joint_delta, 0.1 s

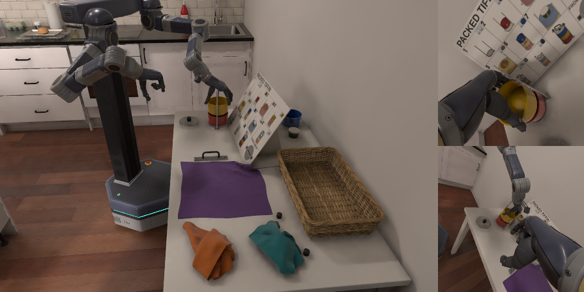R joints 86 66 -61 93 110 -94 -56, 399 -342 1100, 8 19 -98, 42 89 21, 38, tips 15 10 124, 15 84 126, 6 44 74, -10 40 66, -21 39 59. L joints -9 84 -103 61 53 -83 94, 569 -56 960, -2 11 -99, -95 -32 -1, 96, tips 15 15 122, 21 -99 125, 4 -100 126, -12 -97 122, -28 -94 108. Torso joints 643. Base. Camera 1035 -1329 1604, -28 78 -55, 94 34 0

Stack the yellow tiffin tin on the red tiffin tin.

R500500500500500500500499t500500500i500500500m500500500r500500499l500500500 L498497499498498501501488t499479505i500507501m500512500r501503500l500500500 B500500500
